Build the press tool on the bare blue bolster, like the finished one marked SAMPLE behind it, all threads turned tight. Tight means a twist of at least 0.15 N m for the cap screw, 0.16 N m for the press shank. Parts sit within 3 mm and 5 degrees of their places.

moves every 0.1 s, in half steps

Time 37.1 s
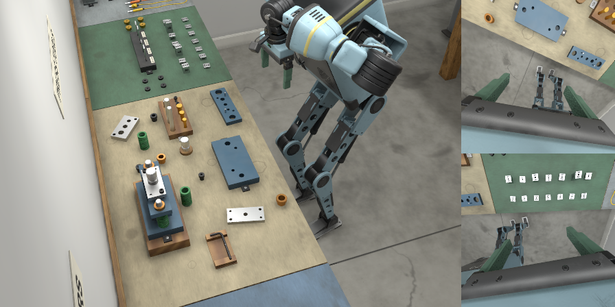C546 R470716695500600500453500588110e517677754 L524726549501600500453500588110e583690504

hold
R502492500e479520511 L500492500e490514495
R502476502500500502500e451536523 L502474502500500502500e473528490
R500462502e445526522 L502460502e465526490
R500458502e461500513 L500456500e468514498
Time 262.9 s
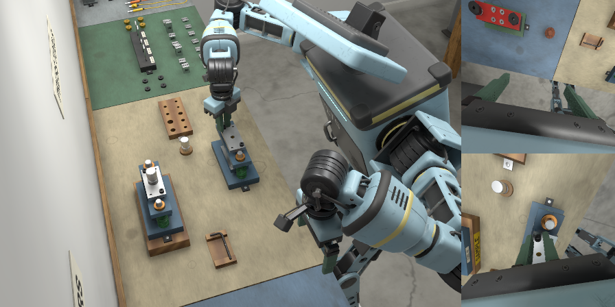C546 R484762535500600499561501579020e489706612 L534717394501600500469500595110e598696372

R500500500502392500500
R500500500502392500500e498500496
R500500500500392500500
R500500500500392500500
R500500500500392500500e500502500
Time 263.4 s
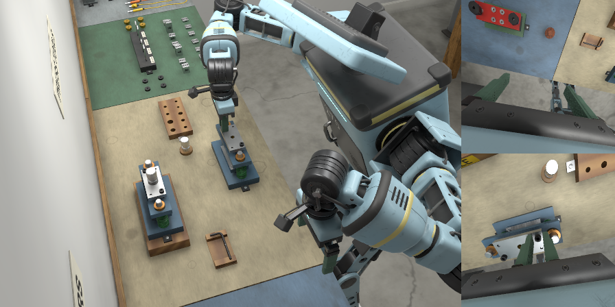C546 R484763535500600499465500594020e489707612 L534716394501600500469500595110e598696372

R500500500500390500500
R500500500500392502500
R500500500502392502500e500500502
R500500500502398500500
R500500500500436500500
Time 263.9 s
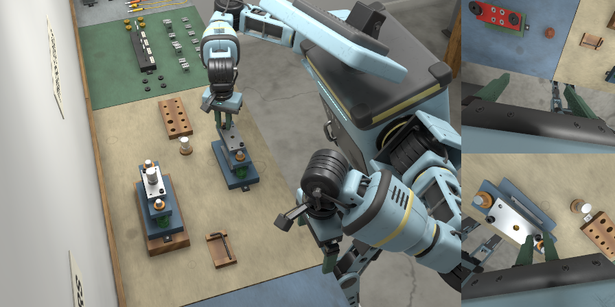C546 R484762535500600500403500525020e489708612 L534716394501600500469500595110e598695372

R500502500500478500500
hold
R500498500500500500500
hold
R500500500
hold
R500500498500500500480
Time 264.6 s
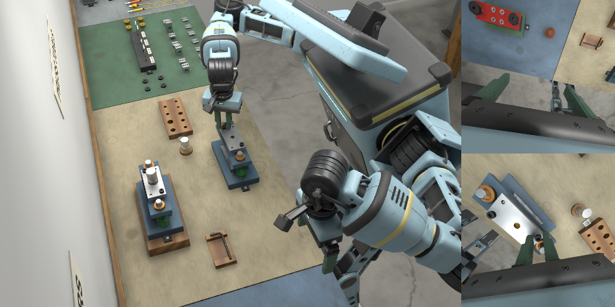C546 R484762535500600499402500521020e489708612 L534717394501600500469500595110e598696372

hold
hold
hold
R502500500500508500500
R502500500500546498500
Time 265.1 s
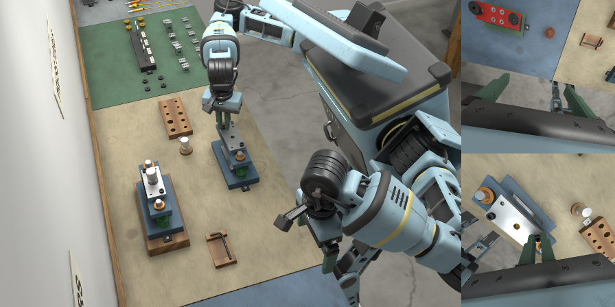C546 R484762535500600500404500528012e489708612 L534717394501600500469500595110e598696372

R502500500500588498500
R502500500500608500500e500492500
R502500500500610500500
R502500500500610500500
R502500500500612500500e500494500
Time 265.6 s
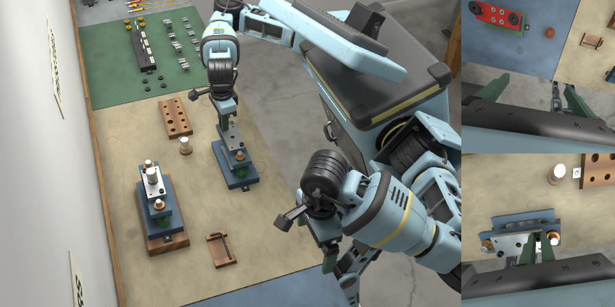C546 R484762535500600500471500596012e489707612 L534716394501600500469500595110e598696372

R502500500498610500500
R502500500498610500500
R502500500500612498500e502492502
R502500500500612498500
R502500500500612500500
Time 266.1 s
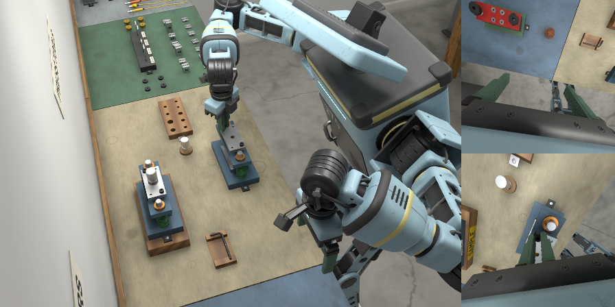C546 R484763535500600500568500573012e489705612 L534716394501600500469500595110e599695372

R502500500500610500500
R502500498498610500500e500496498
R502500498498612500500
R502500500500612500500
R502498500500610500500e502488502
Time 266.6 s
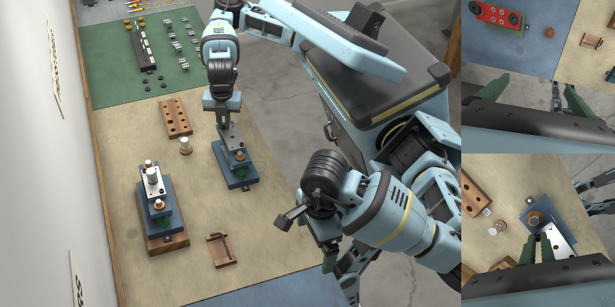C546 R484763535500600500598500478012e489705612 L534716394501600500469500595110e598696372

R500498498500610500500
R500498498500610500500
R500498498498612500500
R500498500498612500500e502494500
R500498500500610500500
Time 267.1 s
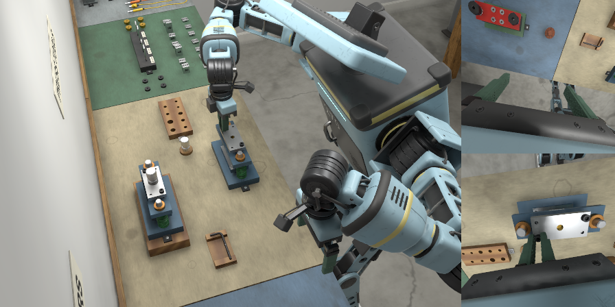C546 R484763535500600500531500405012e489703612 L534717394501600500469500595110e598696372

R500498500500612500500
R500498500500612500500e502490498
R500498500500610500500
R500498500500612500500
R500498500500612500500
